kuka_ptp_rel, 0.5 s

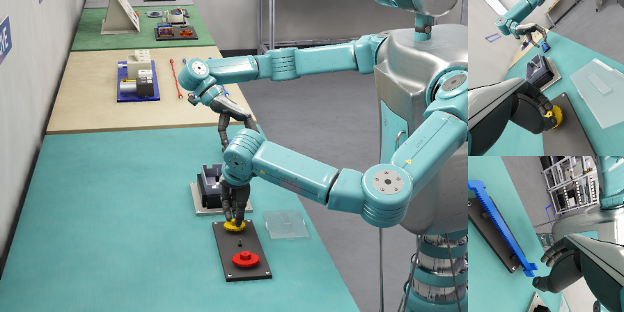R joints 85 36 -72 66 117 -113 -152, 490 -211 67, 0 47 -88, -100 0 0, 34, tips 15 22 125, 21 71 126, 4 72 125. L joints 66 38 -48 85 90 -77 -45, 546 172 40, 0 -4 -100, -19 98 -4, 15, tips 15 -31 124, 21 -61 125, 4 -61 125. Torso joints 258. Base. Camera 740 1701 738, -12 -93 -34, -99 13 -1

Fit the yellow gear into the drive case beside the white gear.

R: GRIP(34.2)
L: PTP_REL {A1 -0.08, A2 0.01, A3 -0.02, A4 0.01, A5 -0.03, A6 0.07, A7 -0.04}
L: GRIP(3.5)
L: SET_thumb({thumb_x 0.2, thumb_y -0.2, thumb_z 0.1})
L: SET_index({index_x 0.0, index_y 8.6, index_z 0.3})
L: SET_middle({middle_x 0.0, middle_y 8.1, middle_z 0.2})
